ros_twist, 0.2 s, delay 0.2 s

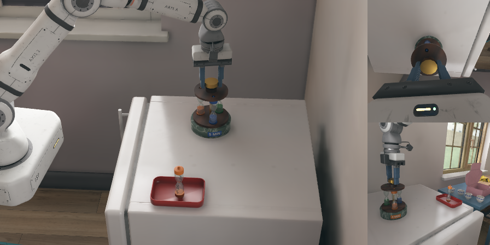R 620 282 162, 0 0 -100, -96 -28 0, 41. Camera 843 -1229 1174, -16 78 -60, 98 19 -2

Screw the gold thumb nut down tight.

twist: {linear: {x: -0.001, y: 0.003, z: 0.000}, angular: {x: -0.01, y: -0.01, z: -2.04}}
gripper: {position: 0.030}
